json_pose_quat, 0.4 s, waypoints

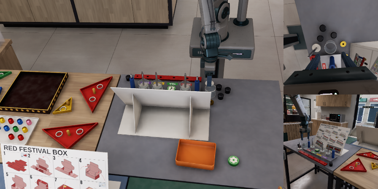R 452 -8 111, 0 1 -100, 100 1 0, 72. Base. Camera 1676 5 1202, -69 -21 -69, -19 98 -10
{"arm": {"position": [0.452, -0.008, 0.111], "rotation": [0.002, -0.702, -0.712, -0.002], "gripper": 0.072}, "base": [0.000, 0.000, 0.000]}

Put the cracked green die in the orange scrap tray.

{"arm": {"position": [0.452, -0.017, 0.141], "rotation": [0.003, -0.700, -0.714, 0.000]}}
